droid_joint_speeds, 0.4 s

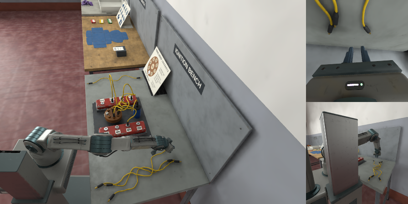R joints 108 68 40 70 -24 18 -27, 177 -755 94, 39 -52 -76, 80 60 0, 24. Torso joints 563. Base. Camera -518 -511 1210, 70 -8 -71, -3 -100 9

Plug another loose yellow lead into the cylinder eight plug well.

[-0.80, -0.12, -1.45, -0.15, 0.49, -0.31, 1.43, 0.78, 0.000, 0.000, 0.000, 0.000]
